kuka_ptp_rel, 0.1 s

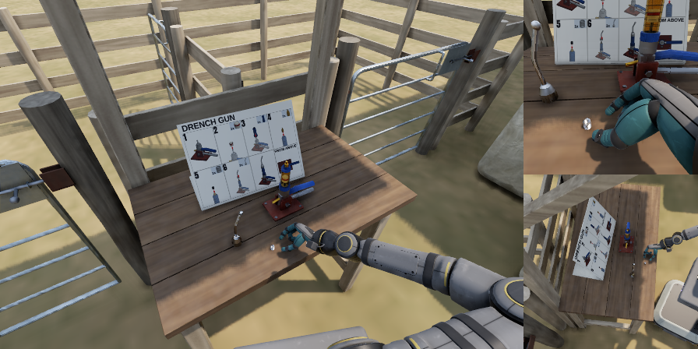R joints 89 74 63 129 -42 5 4, 437 17 29, 2 72 -70, 100 -3 0, 16, tips 12 19 105, 13 60 106, 6 37 62. Torso joints 592. Base. Camera 21 146 710, 72 -11 -68, -15 -99 0

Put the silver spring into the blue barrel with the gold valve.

PTP_REL {A1 -1.57, A2 -0.77, A3 -0.78, A4 0.19, A5 0.53, A6 -1.31, A7 0.63}
GRIP(16.8)
